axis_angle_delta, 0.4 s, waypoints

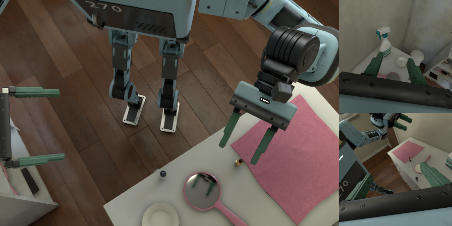R 469 -18 426, -37 84 -40, 93 34 -13, 110. L 434 330 383, 83 -24 -50, -33 -94 -11, 56. Camera 595 221 976, -33 -6 -94, -21 98 1

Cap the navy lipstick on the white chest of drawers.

right position: 0.0 0.0 0.0
left position: 0.8 -5.1 -13.7; rotation: 0.01 0.68 -0.74 9.6
